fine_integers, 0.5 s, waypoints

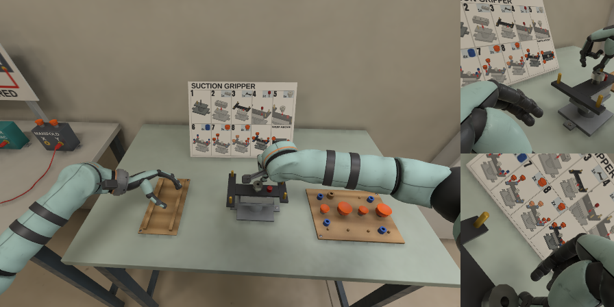R 534 -68 132, 5 -2 -100, 99 12 5, 6, tips 14 31 103, 13 62 105, 5 37 62. L 442 186 150, -26 -72 -65, -94 34 0, 55, tips 12 -6 105, 18 -73 106, 3 -73 106. Base. Camera 109 3 625, 73 4 -69, 6 -100 0
53401,-6788,13210,20494,23133,352,608,1381,3057,10275,1295,6200,10535,479,3651,6181,44197,18557,15001,13588,-19250,6247,5500,1244,-570,10481,1770,-7327,10575,298,-7333,10555,0,0,0

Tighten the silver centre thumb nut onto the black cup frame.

52759,-6323,13219,20523,23332,281,4082,1739,-379,10230,1280,6152,10533,526,3606,6155,43885,18694,15118,13576,-19264,6293,5503,1247,-537,10481,1769,-7341,10575,300,-7346,10557,2,-2,0
